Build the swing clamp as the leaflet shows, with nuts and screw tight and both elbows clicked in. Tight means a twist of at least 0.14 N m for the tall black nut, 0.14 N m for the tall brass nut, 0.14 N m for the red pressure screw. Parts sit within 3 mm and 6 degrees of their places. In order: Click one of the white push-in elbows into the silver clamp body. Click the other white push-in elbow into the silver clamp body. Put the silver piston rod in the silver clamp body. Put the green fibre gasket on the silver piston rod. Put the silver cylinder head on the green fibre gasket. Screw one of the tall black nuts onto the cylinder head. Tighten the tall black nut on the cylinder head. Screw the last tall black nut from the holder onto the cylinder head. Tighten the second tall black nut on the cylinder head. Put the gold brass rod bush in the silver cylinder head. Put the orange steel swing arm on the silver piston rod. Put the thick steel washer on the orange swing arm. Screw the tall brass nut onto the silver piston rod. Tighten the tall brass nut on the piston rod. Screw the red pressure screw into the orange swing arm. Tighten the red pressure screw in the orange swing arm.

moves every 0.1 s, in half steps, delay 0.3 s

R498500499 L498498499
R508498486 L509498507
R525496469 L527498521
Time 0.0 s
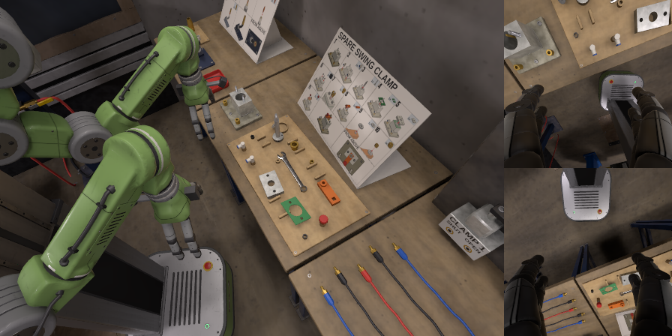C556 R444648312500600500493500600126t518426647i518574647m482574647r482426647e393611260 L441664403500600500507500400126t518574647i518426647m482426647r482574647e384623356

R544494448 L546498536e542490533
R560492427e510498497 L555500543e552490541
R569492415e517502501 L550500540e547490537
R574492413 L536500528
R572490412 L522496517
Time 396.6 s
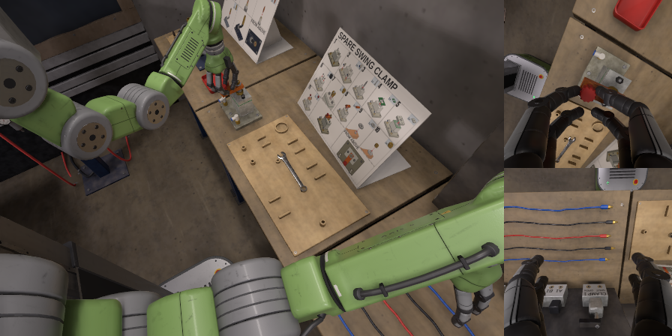C556 R557640279500600500453500588126t518426647i518574647m482574647r482426647e486601261 L452670442500600501568500574020t519517646i518482647m482487645r482513645e414622377

L480498497500626500500i501505499
L479498501499626502500t500497499i501504499
L481498505499620502500t500498499i501503499
L485496506500592500500t500499500i500501500
L490496503501550498500t500501500i500499500
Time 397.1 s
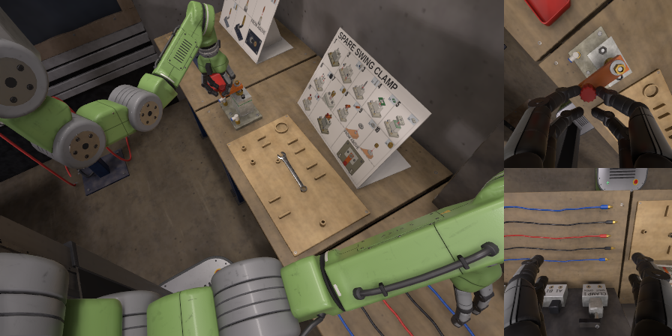C556 R557640279500600500453500588126t518426647i518574647m482574647r482426647e485601261 L448671441500600500596500472020t518518647i518482647m482486645r482514645e411620374

L499498494500478500500m500499500r500501500
L509500489500414500500t500501500i500498500m500498500r500502500
L516500490500382500500t500502500i500497500m500497500r500503500
L518500494500374500500t500504499i500495499m500494500r500507500
L518498499500374500500t500503500m500494501r500507501
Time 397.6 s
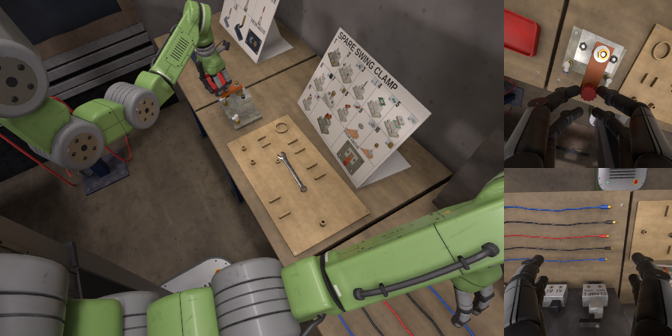C556 R557640279500600500453500588126t518426647i518574647m482574647r482426647e485601261 L446671442500600500579500439023t519520647i518481647m482485645r482514645e410618374

L519498502500374500500i500498500m500494501r500506501
L516498505500374500500
L514498508500374500500
L511498511501374498500
L508498516501374498500
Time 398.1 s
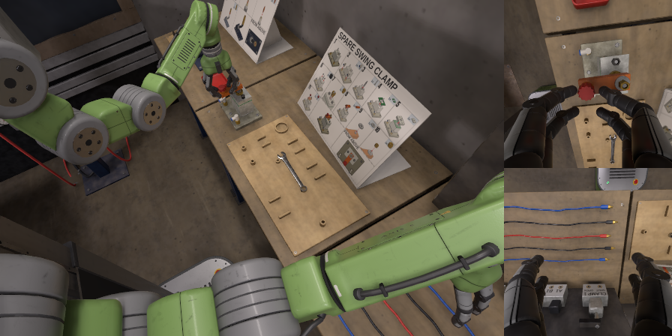C556 R557640279500600500453500588126t518426647i518574647m482574647r482426647e485601261 L451671441500600500590500543031t519523647i518476646m482478646r482522646e412621375

L502498517500374500500
L499498517500374500500
L496498518500374500500
L492498517500374500500
L487498513500376500500
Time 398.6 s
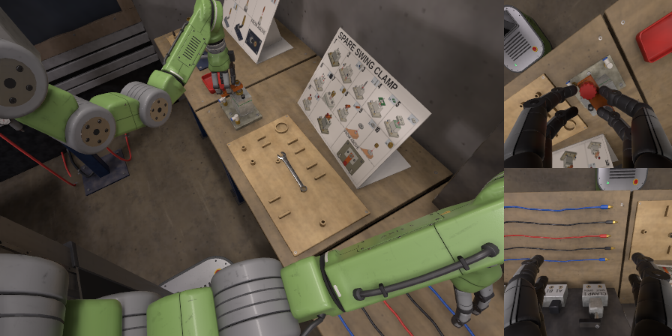C556 R557640279500600500453500588126t518426647i518574647m482574647r482426647e485601261 L453671446500600500490500599031t519523647i518476647m482477646r482523646e415623380

L484498510500374500500
L481498508500374500500r500501500
L479498504500374500500
L480498500500376500500
L479498494500374500500
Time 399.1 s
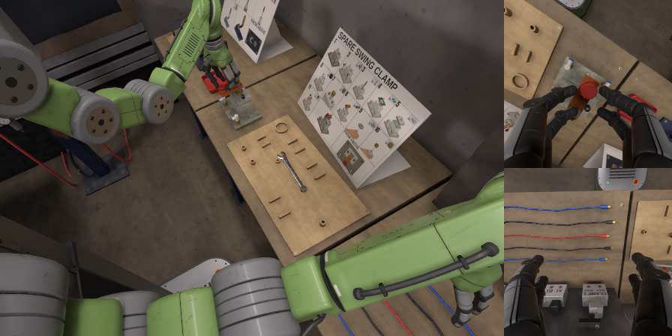C556 R557640279500600500453500588126t518426647i518574647m482574647r482426647e485601261 L450671450500600500406500534031t519523647i518476647m482477646r482523646e415624383

L480498490500374500500
L483498486500374500500
L485498483500374500500
L488498483500380500500t500496500i500503500m500502500r500498500
L493500487500410500500t500494500i500505500m500504500r500496500
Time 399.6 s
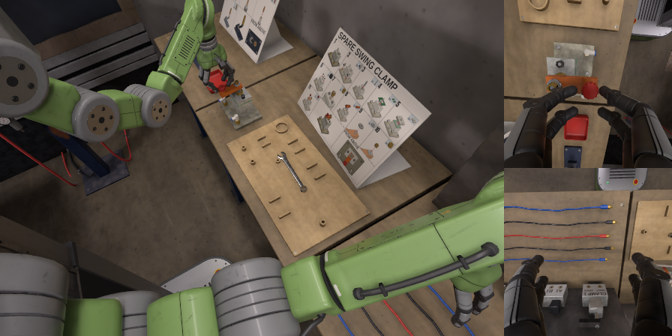C556 R557640279500600500453500588126t518426647i518574647m482574647r482426647e485601261 L446671449500600500421500439031t519523647i518476647m482477646r482524646e413627382

L496498492500450500500t500494500i500505500m500504500r500496500
L502498501500522500500t500499500i500505500m500504500r500496500
L504498511500586500500t500497499i500503499
L508498516500620500500t500491497i500511496m500509497r500491497
L512498514500626500500t500486494i500516493m500514494r500485494
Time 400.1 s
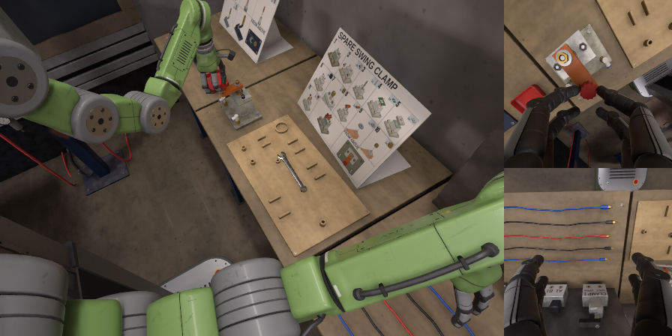C556 R557640279500600500453500588126t518426647i518574647m482574647r482426647e485601261 L444671446500600500483500401023t519519647i518480647m482480646r482520646e411630379

L515498510500626500500t500487495r500487495
L518496504501626498500t500490496i500513495m500505498r500495498
L517496501501626498500t500491497i500512496m500499501r500502501
L518496496503626500500t499493498i500510497m500497502r500503502
L517498491502626501500i500509497m500497502r500504502
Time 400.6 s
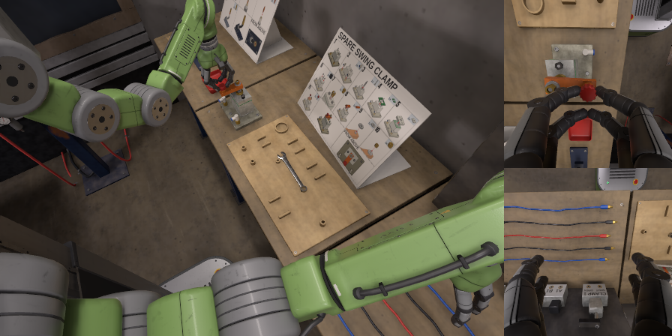C556 R557640279500600500453500588126t518426647i518574647m482574647r482426647e485601261 L447671450500600499406500465019t519517646i518482646m482493642r482507642e413626382

L517498488500626500500t499494497i500508497m500496501r500504501
L514498485500624500500t500495498i500506498m500496501r500504501
L511498483500624500500i500505498m500496501r500504501
L508498481500626500500t500493498i500508498m500501500r500499500
L504498478500626500500t500490497i500512496m500505498r500495498
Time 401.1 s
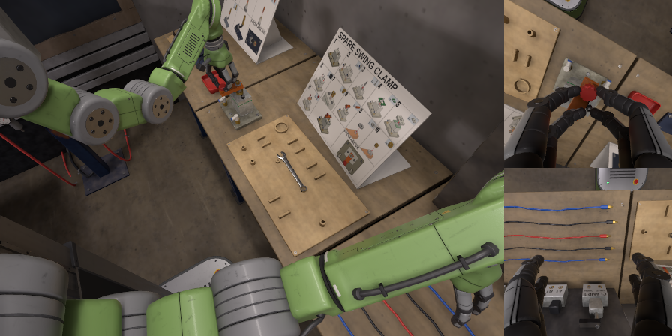C556 R557640279500600500453500588126t518426647i518574647m482574647r482426647e485601261 L452671449500600500428500569020t518518647i518482646m482489644r482511644e415624382

L500498477500626500500t500489496i500514495m500507497r500493497
L496498479500626500500t499490496i500512495m500504498r500496498
L493498479500626500500t499492497i500511496m500500501r500500501
L489498481500626500500t499495498i500508497m500497501r500503501
L488498483498626499500t499496499i500505499m500496502r500504502
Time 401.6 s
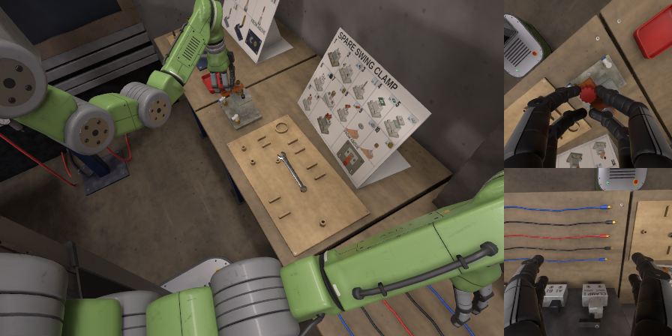C556 R557640279500600500453500588126t518426647i518574647m482574647r482426647e485601262 L453671444500600500529500596017t520516646i518483646m482492642r482508642e415623379

L488498483497626500500t498497499i501502499m500495501r500505501
L485498483497626500500t498499500i501499501m500495502
L484498485500626500500t498498499i500501500m500498501r500502501
L481498492500628500500t499497500m500499501
L480498500500622500500t499497499
